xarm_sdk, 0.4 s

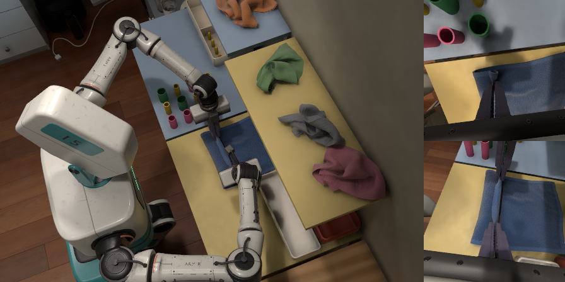R 449 36 52, -1 50 -87, 100 2 0, 4. L 444 195 50, 0 -14 -99, 100 1 0, 4. Base. Camera 267 -600 1515, 9 46 -88, 93 -35 -9
right.set_servo_cartesian([448.9, 36.4, 52.5, -179.8, -29.9, 91.2])
right.set_gripper_position(26)
left.set_servo_cartesian([443.8, 195.0, 49.7, 179.9, 8.0, 90.8])
left.set_gripper_position(28)
base.move(0.0, 0.0, 0.0)

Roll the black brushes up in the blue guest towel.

right.set_servo_cartesian([456.1, 36.9, 54.4, -180.0, -30.1, 91.2])
right.set_gripper_position(204)
left.set_servo_cartesian([451.3, 194.4, 51.7, 179.8, 8.0, 90.7])
left.set_gripper_position(182)
base.move(0.2, 0.0, 0.0)
